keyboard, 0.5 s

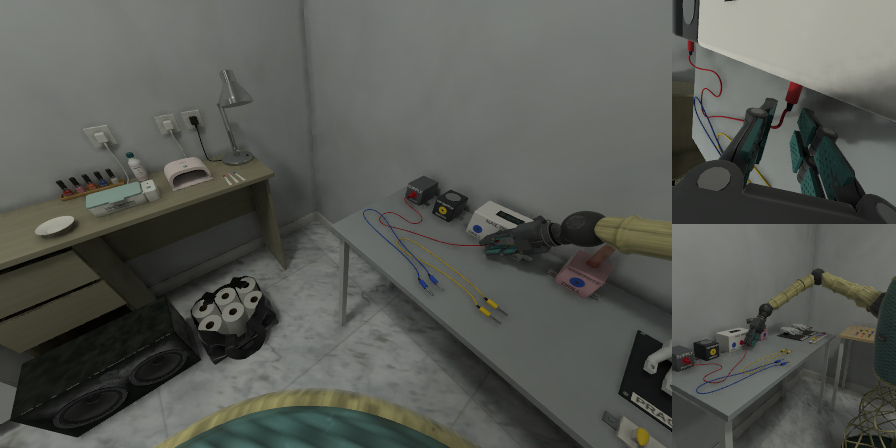R 506 554 545, -40 76 51, 47 65 -59, 28. Base. Camera 605, 0 65 76, 100 0 0

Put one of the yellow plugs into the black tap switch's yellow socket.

> r7 s8 x1
